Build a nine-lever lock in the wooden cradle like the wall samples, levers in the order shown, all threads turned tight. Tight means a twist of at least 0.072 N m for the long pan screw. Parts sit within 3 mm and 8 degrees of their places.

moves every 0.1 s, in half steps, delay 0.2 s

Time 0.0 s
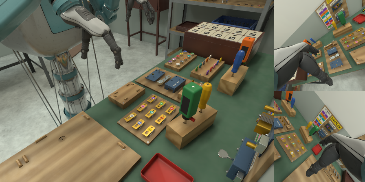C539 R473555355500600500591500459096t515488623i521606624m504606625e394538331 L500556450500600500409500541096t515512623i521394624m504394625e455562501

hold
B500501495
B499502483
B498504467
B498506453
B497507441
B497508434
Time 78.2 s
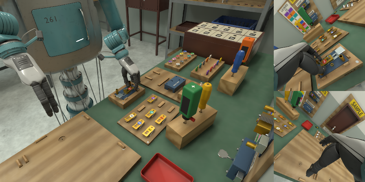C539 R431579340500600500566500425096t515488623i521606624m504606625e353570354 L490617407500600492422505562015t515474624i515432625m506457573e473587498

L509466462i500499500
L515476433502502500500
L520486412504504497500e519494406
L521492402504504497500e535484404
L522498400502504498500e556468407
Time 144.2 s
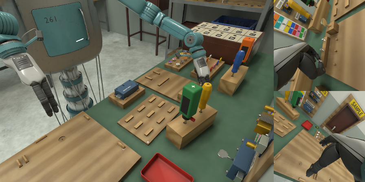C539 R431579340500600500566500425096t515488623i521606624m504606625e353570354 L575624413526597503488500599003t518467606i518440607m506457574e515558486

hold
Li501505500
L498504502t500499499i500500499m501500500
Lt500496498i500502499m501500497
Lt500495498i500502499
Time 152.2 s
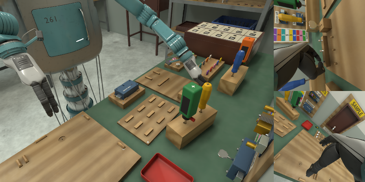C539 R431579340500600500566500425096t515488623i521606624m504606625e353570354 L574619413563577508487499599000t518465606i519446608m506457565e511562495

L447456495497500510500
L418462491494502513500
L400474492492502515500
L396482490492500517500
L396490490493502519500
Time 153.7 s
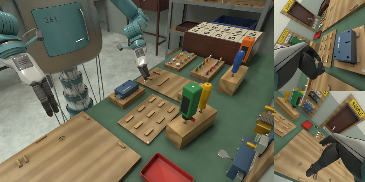C539 R431579340500600500566500425096t515488623i521606624m504606625e353570354 L504608407526596492488512599000t518465606i519446608m506456565e500569507

L480522499498500502500
hold
L500506500
hold
hold
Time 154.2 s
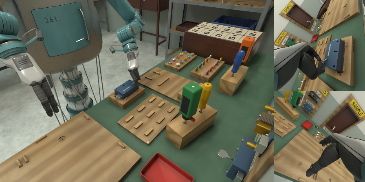C539 R431579340500600500566500425096t515488623i521606624m504606625e353570354 L496611406523597490488513598000t518465606i519446608m506456565e495574506

hold
L500494500502498498500
L500490500505496493500
L500490500508492487500
L500492500511488480500
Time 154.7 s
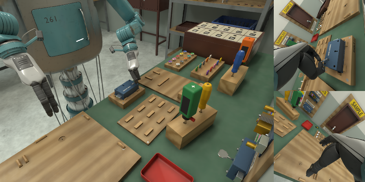C539 R431579340500600500566500425096t515488623i521606624m504606625e353570354 L496611406524597491487512598000t518465606i519446608m506456565e495574506

L498492500515484476500
L498492500516482471500
L498494500518482471500
L498496498518482471500
L498496498518480469500
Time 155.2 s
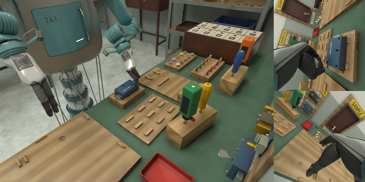C539 R431579340500600500566500425096t515488623i521606624m504606625e353570354 L497608407544590507477504597000t518465606i519446608m506456565e490579498

L498498498520480469500
L498498498518482471500e482510444
L497500496518482473500
L497500496516482473500e470510456
L497502496516484473500e459512463
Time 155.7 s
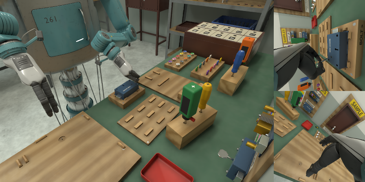C539 R431579340500600500566500425096t515488623i521606624m504606625e353570354 L497607408562572529460497592000t518465606i519446608m506456565e483584484

L498504498515486478500
L498504498511488480500
L500502498508492485500
L500502500507494489500
hold
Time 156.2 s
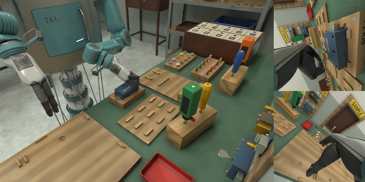C539 R431579340500600500566500425096t515488623i521606624m504606625e353570354 L497607408571553546448496585000t518465606i519446608m506456565e476586474

hold
hold
L502506500
L502510502
L500512502
L500510500
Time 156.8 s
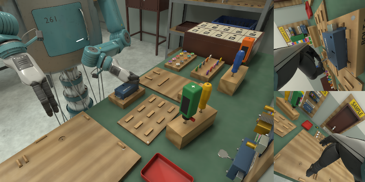C539 R431579340500600500566500425096t515488623i521606624m504606625e353570354 L497607408572550549446496584000t518465606i519446608m506456565e475586472

hold
hold
Lt499497499i501504497
hold
hold
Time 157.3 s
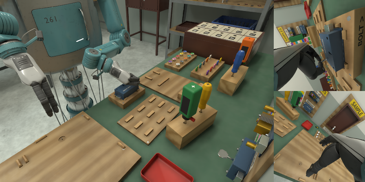C539 R431579340500600500566500425096t515488623i521606624m504606625e353570354 L497609408572550549446496584000t518465606i519446608m506456565e474586472

L500506500
L500510500
L498512500
L498510500t501497499i500502499
Lt500499500i500501500
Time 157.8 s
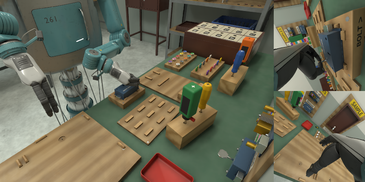C539 R431579340500600500566500425096t515488623i521606624m504606625e353570354 L497610408572550549446496584000t516465607i519447607m506456565e474586473

L500502500t500501500i500499500
Lt500502500i500498500
Lt500503500i500497500
Lt501504500i499492500m500501503
Lt501502500m500500506
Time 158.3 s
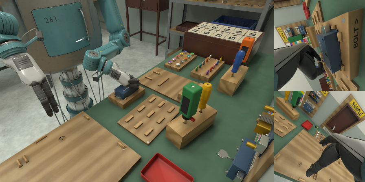C539 R431579340500600500566500425096t515488623i521606624m504606625e353570354 L497612408572550549446496584000t516466607i519446607m506456565e474586473

Lt501500500i499495501m500501507
Lm500500506
Lm500500502
Lm500500502
hold
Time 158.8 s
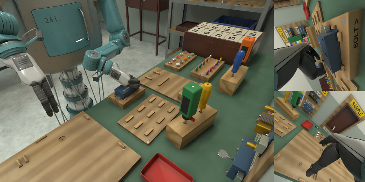C539 R431579340500600500566500425096t515488623i521606624m504606625e353570354 L497612408572550549446496584005t517468607i518438608m506457572e474586473

hold
L502486500t500499500
L508472499
L532474500499502506500
L559486500495506511500e518498526
L585492502493510519500e530494540
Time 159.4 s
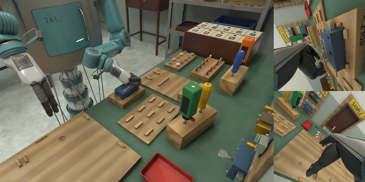C539 R431579340500600500566500425096t515488623i521606624m504606625e353570354 L498608408571551548446496584004t518467607i518438608m506457574e475586472

L597494503489514524500
L601492500487516526500
L597494501486518528500
L593496501486518530500
L589496502486516530500
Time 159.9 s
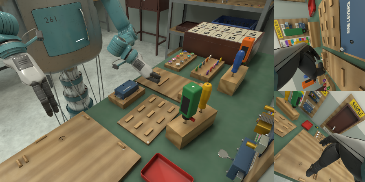C539 R431579340500600500566500425096t515488623i521606624m504606625e353570354 L521607407564567536457493590004t518467607i518438608m506457574e485583481

L587498502488516530500
L587500502488516530500
L589504502486516530500
L593506501486516528500
L597514501486516528500
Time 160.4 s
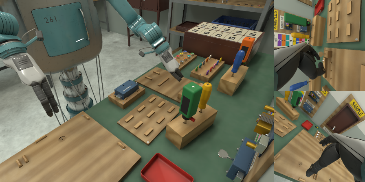C539 R431579340500600500566500425096t515488623i521606624m504606625e353570354 L544607407548586519473493596004t518467607i518438608m506457574e499574490

L595524501488516528500
L577536501489512522500
L551544501492508515500
L524542501495504509500
L508532501
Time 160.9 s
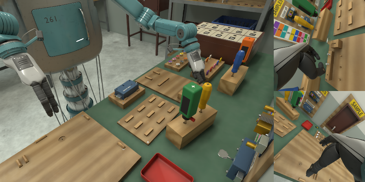C539 R431579340500600500566500425096t515488623i521606624m504606625e353570354 L567613406528596505486499599004t518467607i518438608m506457574e510565486

L500518500500502500500
hold
hold
L500512500
L500526500
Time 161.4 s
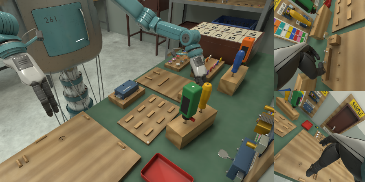C539 R431579340500600500566500425096t515488623i521606624m504606625e353570354 L569619406526597503488500599004t518467607i518438608m506457574e510564483

L500528500
L500522500
L500514500
hold
hold
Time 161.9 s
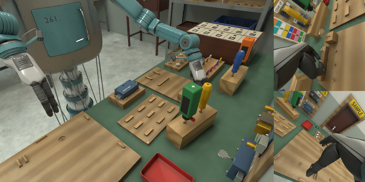C539 R431579340500600500566500425096t515488623i521606624m504606625e353570354 L569624406526597503488500599004t518467607i518439608m506457574e509565481

Lt500498500i500503501
Lt500496500i500505501
hold
L498504502t500501500i501505500
Li501505500
Li501505500
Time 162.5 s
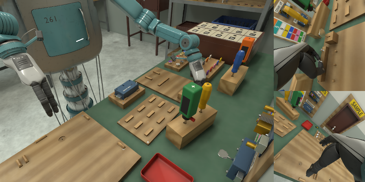C539 R431579340500600500566500425096t515488623i521606624m504606625e353570354 L569624406526597503488500599000t517465607i518442608m506457574e509565481

Lt500499499i500500499
Lt500495498i500503498m500500498
Lm500500497
Lm500500497
Lm500500497
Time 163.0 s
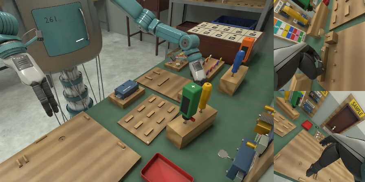C539 R431579340500600500566500425096t515488623i521606624m504606625e353570354 L569624406526597503488500599000t517465606i519446607m506457573e509565481

Lm500500497
Lt501497499m500500497
Lm500500497
L500496502m500500497
L500484502i500502500
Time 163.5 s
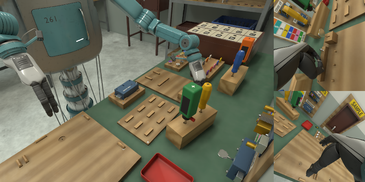C539 R431579340500600500566500425096t515488623i521606624m504606625e353570354 L568624406526597503488500599000t517463606i519447606m507457568e509565481

L500472500t500498499m500499498
L500464500t500499500i500502500m500499500
L488458500m500500501
L466448503498500500500m500500502
L440448504496500501500t500499499m500500502
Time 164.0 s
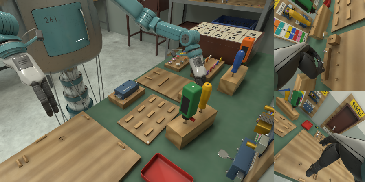C539 R431579340500600500566500425096t515488623i521606624m504606625e353570354 L568618406526597503488500599000t518463606i519447608m507456565e510565483

L416456508496500501500
L400470508496500501500
L394482509494502503500t500497499i500503498
L394490509494502503500
L394494509494500503500i501503498m500500499
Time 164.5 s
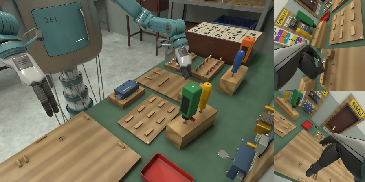C539 R431579340500600500566500425096t515488623i521606624m504606625e353570354 L549607408526597500488503599000t518463606i519448608m507456567e507567496

L392496509494500503500t501497499
L392500509494502503500m500500498
L392502509494502501500
L394504509494500501500
L394504509496500503500
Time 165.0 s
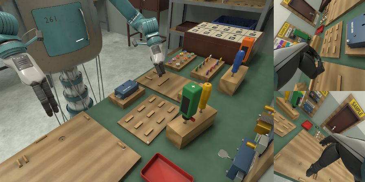C539 R431579340500600500566500425096t515488623i521606624m504606625e353570354 L521606411524597495488509599000t518463606i520448607m507456566e497572506

L396506508496502503500
L406508507t500497499
L420510507498500500500
L444516504498500500500t500498499
L472522502i500502499m500500501
